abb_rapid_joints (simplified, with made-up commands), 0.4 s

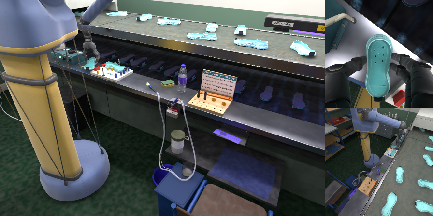R joints 82 0 -126 84 -54 -4 -112, 672 134 802, -1 0 -100, 28 -96 0, 61, tips 0 -43 176, 15 42 178, -15 40 178. Torso joints 911. Base. Camera -1011 -1080 1562, 80 24 -55, 30 -96 1
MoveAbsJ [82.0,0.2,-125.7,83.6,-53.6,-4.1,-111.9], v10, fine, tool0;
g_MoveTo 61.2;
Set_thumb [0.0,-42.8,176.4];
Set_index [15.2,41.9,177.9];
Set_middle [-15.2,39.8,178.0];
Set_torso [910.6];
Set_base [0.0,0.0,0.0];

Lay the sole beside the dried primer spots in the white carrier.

MoveAbsJ [88.2,2.7,-122.4,91.4,-57.3,-2.6,-109.3], v300, fine, tool0;
g_MoveTo 44.6;
Set_thumb [0.0,-34.9,175.5];
Set_index [15.2,34.9,177.2];
Set_middle [-15.2,33.4,177.0];
